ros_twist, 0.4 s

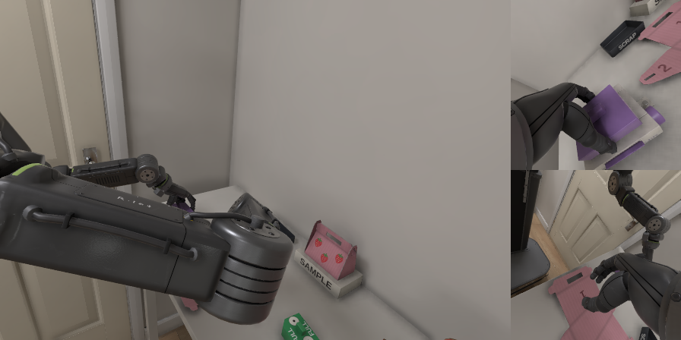R 449 -88 121, 0 0 -100, -33 94 0, 33, tips 13 16 105, 20 61 106, 5 63 105, -8 34 56, -18 32 51. L 534 225 64, 0 -1 -100, -100 6 0, 74, tips 13 5 104, 20 -81 105, 5 -82 105, -9 -33 56, -18 -32 50. Base. Camera 149 -573 639, 60 68 -42, 77 -63 9

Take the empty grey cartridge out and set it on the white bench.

right_twist: {linear: {x: 0.038, y: -0.011, z: -0.010}, angular: {x: 0.01, y: 0.01, z: 0.67}}
right_gripper: {position: 0.017}
right_thumb: {thumb_x: 0.002, thumb_y: 0.022, thumb_z: -0.007}
right_index: {index_x: -0.002, index_y: -0.021, index_z: -0.005}
right_middle: {middle_x: 0.000, middle_y: -0.011, middle_z: -0.005}
right_ring: {ring_x: 0.000, ring_y: 0.000, ring_z: -0.006}
right_little: {little_x: 0.001, little_y: 0.001, little_z: -0.006}
left_twist: {linear: {x: 0.000, y: 0.000, z: 0.000}, angular: {x: 0.00, y: 0.00, z: 0.00}}
left_gripper: {position: 0.056}
left_thumb: {thumb_x: 0.003, thumb_y: -0.057, thumb_z: 0.001}
left_index: {index_x: -0.004, index_y: 0.031, index_z: 0.005}
left_middle: {middle_x: 0.000, middle_y: 0.022, middle_z: 0.000}
left_ring: {ring_x: 0.000, ring_y: 0.000, ring_z: -0.006}
left_little: {little_x: 0.002, little_y: 0.000, little_z: -0.005}
cmd_vel: {linear: {x: 0.000, y: 0.000}, angular: {z: 0.000}}
